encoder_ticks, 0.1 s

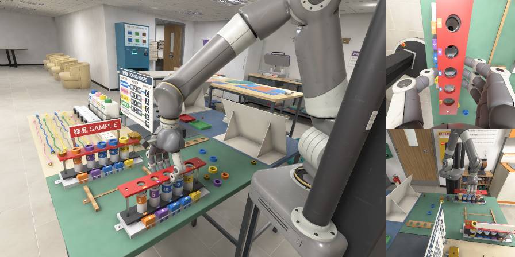R joints -72 18 -15 117 -9 52 21, 303 398 942, 3 1 -100, 94 35 3, 52, tips 0 -39 176, 30 37 178, 0 37 178, -30 37 178. Torso joints 725. Base. Camera -275 549 1347, 86 -35 -37, -35 -94 8
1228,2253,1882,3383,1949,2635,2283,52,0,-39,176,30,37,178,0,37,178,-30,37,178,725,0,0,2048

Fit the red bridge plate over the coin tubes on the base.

1230,2259,1884,3386,1955,2624,2285,37,0,-12,168,30,22,175,0,22,175,-30,22,175,725,0,0,2048
